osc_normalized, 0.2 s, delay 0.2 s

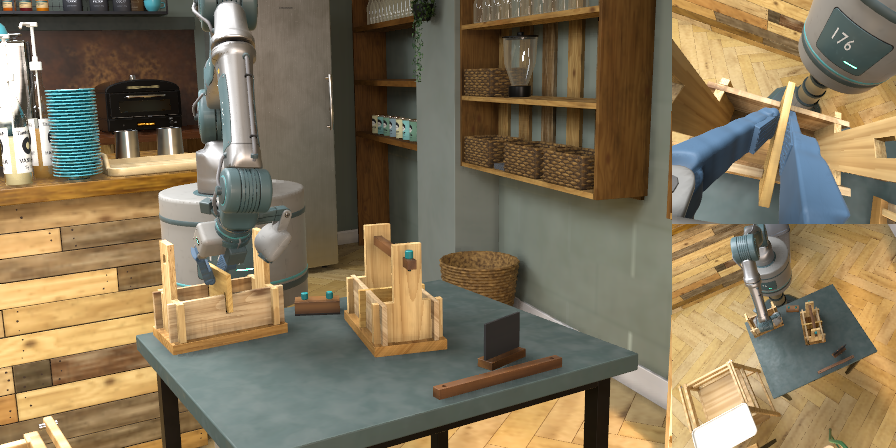R 419 -2 109, -62 -28 -73, -42 91 1, 8. Base. Camera 1854 153 481, -98 5 -19, 6 100 -3

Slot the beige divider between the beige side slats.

[0.000, 0.001, -0.012, 0.000, 0.000, 0.000, 1.00, 0.000, 0.000, 0.000]
